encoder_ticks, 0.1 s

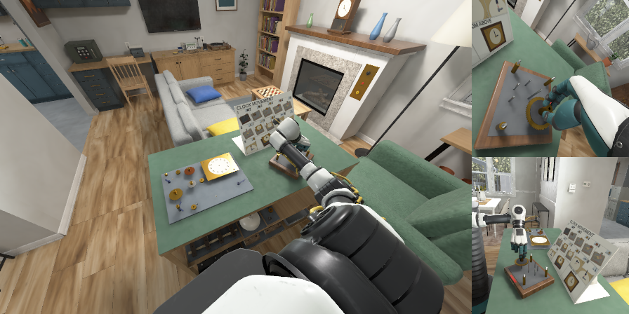R joints 9 49 82 10 -96 88, 360 -649 121, -4 -2 -100, -14 -99 3, 6, tips 14 35 124, 24 56 125, 5 57 126, -10 43 56, -22 41 51. Torso joints 444. Base. Head -35 46. Camera 57 -54 698, 57 -40 -72, -58 -81 0
2153,2607,2978,2157,960,3051,6,14,35,124,24,56,125,5,57,126,-10,43,56,-22,41,51,444,0,0,2048,1645,2570

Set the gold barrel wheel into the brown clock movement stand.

2156,2599,2971,2147,965,3048,0,14,54,117,22,46,121,5,46,120,-10,43,56,-21,41,51,444,0,0,2048,1645,2570
